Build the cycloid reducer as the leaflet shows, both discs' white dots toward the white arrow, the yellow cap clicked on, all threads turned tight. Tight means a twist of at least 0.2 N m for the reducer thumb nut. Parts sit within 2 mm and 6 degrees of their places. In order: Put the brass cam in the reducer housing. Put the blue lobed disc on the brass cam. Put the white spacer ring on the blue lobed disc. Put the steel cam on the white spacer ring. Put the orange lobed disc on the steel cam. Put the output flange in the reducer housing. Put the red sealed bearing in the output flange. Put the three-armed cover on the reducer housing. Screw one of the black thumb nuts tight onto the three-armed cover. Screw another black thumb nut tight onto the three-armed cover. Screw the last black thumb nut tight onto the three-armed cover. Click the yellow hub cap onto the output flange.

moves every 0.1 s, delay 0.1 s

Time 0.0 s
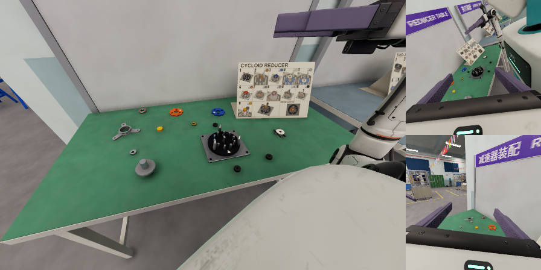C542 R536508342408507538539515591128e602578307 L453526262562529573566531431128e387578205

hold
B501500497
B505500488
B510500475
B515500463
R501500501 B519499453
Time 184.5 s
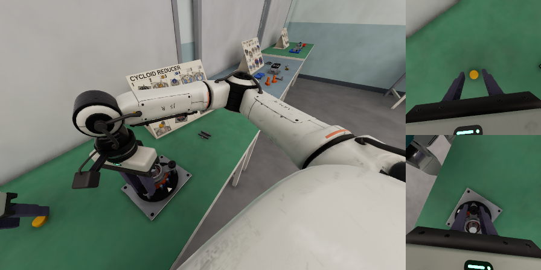C542 R456600299500600500400500509033e522541335 L377610284484594531589500545053e376545189

R500500500500442500500
R500501500500442500500
R500500500500442500500
R500500500500442500500
R500500500500442500500
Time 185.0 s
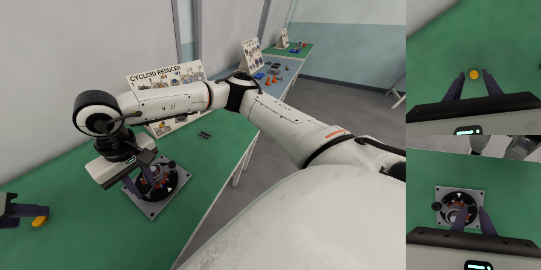C542 R456600299500600500447500415033e522541335 L377610284484594531589500545053e376545189

R500500500500442499500
R500500500500446499480
R500500500500466500500
R500500500500488500500
hold
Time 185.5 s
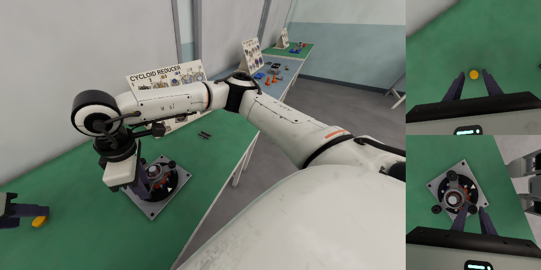C542 R456600299500600500529500404033e521541334 L377610284484594531589500545053e376545189

hold
hold
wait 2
R501500499500524500500
R501500499500549500500e502498501
R501500499500558500500
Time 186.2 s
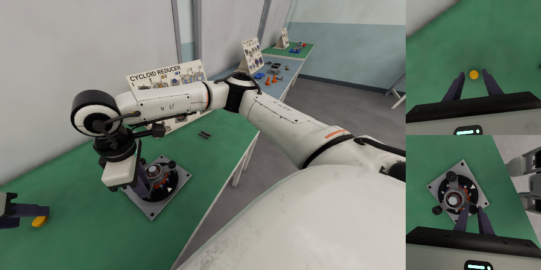C542 R456600299500600500515500401025e521541334 L377610284484594530589500545053e376545189

R501500499500559500500
R501500499500559500500
R501500499500559500500
R501500499501559499500
R501500499500559499500
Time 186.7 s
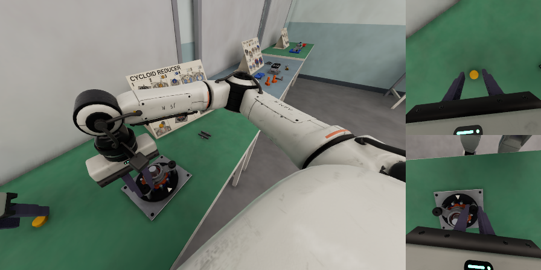C542 R456600299500600500419500441025e522541335 L377610284484594530589500545053e376545189

R501500499500559499500
R501500499500559499500
R501500499500559499500e499496500
R501500499500559499500
R501500499500559499500
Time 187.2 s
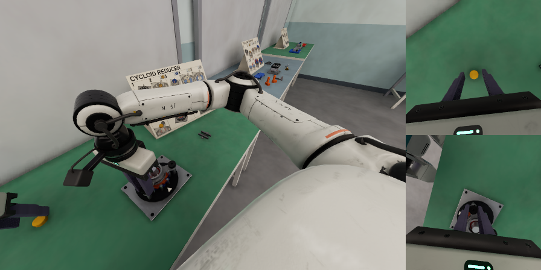C542 R456600299500600500411500546025e522540335 L377610284484594530589500545053e376545189

R501500499500559499500
R501500499500559499500
R501500499500559499500
R501500499500559499500
R501500499500559499500
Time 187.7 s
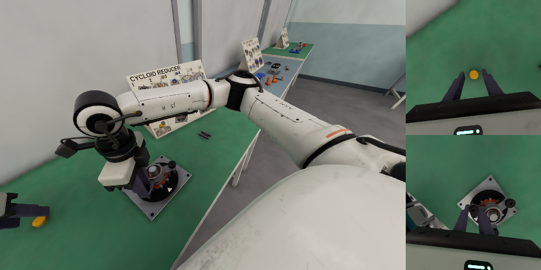C542 R456600299500600500501500600025e522540335 L377610284484594530589500545053e376545189

R501500499500558499500
R501500499500558499500
R501500499500559499500
R501500499500559499500e500496500
R501500499500559499500
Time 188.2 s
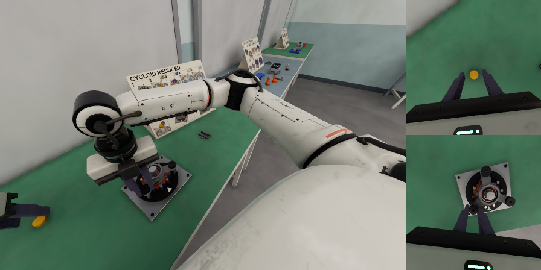C542 R456600299500600500590500545025e522539335 L377610284484594530589500545053e376545189

R501500499500559500500
R501500499500559500500
R501500499500555499510
R501500499500534499508
R501499499500512500500
